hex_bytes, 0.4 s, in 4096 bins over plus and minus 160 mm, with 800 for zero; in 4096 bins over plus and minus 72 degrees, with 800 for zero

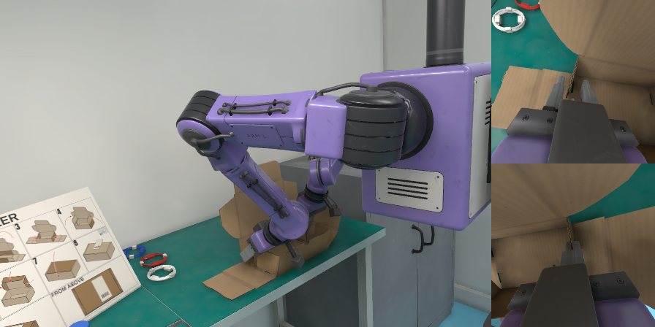R 136 460 1100, -27 91 30, 74 0 67, 3. L -26 461 966, -50 64 58, 75 0 66, 34. Base. Camera 504, -2 21 98, 100 9 0

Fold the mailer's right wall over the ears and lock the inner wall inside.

8067FF805800800800FFF8067FE85F805808806B9B800800800
